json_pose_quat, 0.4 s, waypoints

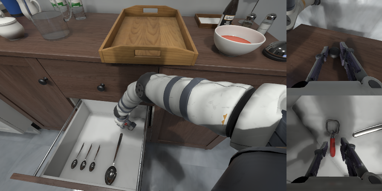R 511 -182 402, 25 -9 -96, -29 94 -17, 38. L 286 139 456, 16 -57 -81, 67 66 -34, 33. Camera 141 -49 1099, 52 -40 -76, -61 -79 0
{"right": {"position": [0.511, -0.182, 0.402], "rotation": [0.119, -0.156, 0.978, -0.066], "gripper": 0.038}, "left": {"position": [0.286, 0.139, 0.456], "rotation": [0.179, 0.323, 0.894, -0.253], "gripper": 0.033}}

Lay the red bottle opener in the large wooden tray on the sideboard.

{"right": {"position": [0.518, -0.186, 0.386], "rotation": [0.124, -0.156, 0.978, -0.066]}, "left": {"position": [0.282, 0.144, 0.455], "rotation": [0.173, 0.322, 0.896, -0.252], "gripper": 0.023}}
